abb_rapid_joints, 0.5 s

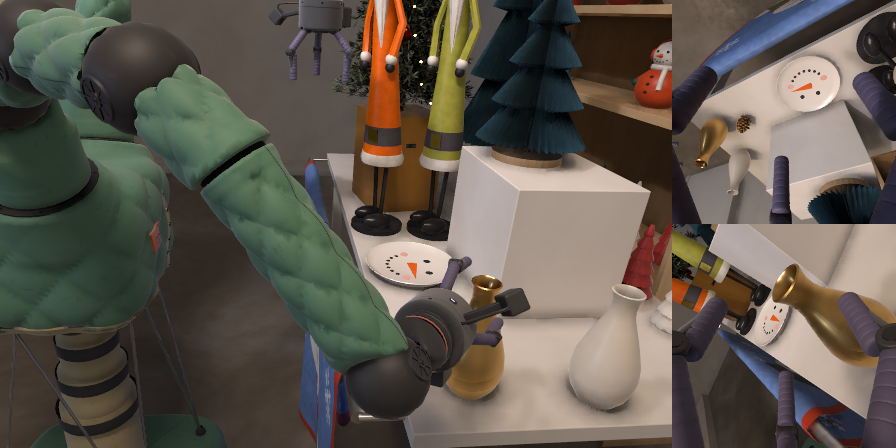R joints 42 56 14 58 70 75 62, 659 -377 194, 60 78 -17, 71 -62 -34, 88. L joints -20 14 13 93 -20 68 29, 487 90 413, 0 0 -100, 0 100 0, 102. Torso joints 253. Camera 415 -919 538, 11 91 -40, 99 -10 5
T_ROB_R: MoveAbsJ [41.6,55.6,13.6,58.2,69.6,75.1,62.1], vmax, fine, tool0;
T_ROB_R: g_MoveTo 87.9;
T_ROB_L: MoveAbsJ [-20.0,13.7,13.4,93.0,-20.4,68.1,29.0], vmax, fine, tool0;
T_ROB_L: g_MoveTo 102.0;
Set_torso [253.4];

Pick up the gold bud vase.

T_ROB_R: MoveAbsJ [42.0,61.3,12.9,55.1,76.0,78.4,68.6], vmax, fine, tool0;
T_ROB_L: MoveAbsJ [-20.0,13.8,13.4,93.0,-20.4,68.2,29.0], vmax, fine, tool0;
